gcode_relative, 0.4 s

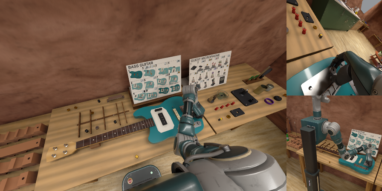R 355 -483 73, 0 1 -100, -86 -51 -1, 22, tips 14 27 124, 25 65 125, 6 64 125, -10 42 56, -22 42 51. Base. Head -17 53. Camera 123 -25 770, 58 -18 -80, -30 -95 0

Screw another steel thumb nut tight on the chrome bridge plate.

G91 G1 X0.3 Y-1.2 Z3.1 A0.1 B0.0 C14.7 S22.7
M100 (thumb) 0.4 -0.7 -1.0
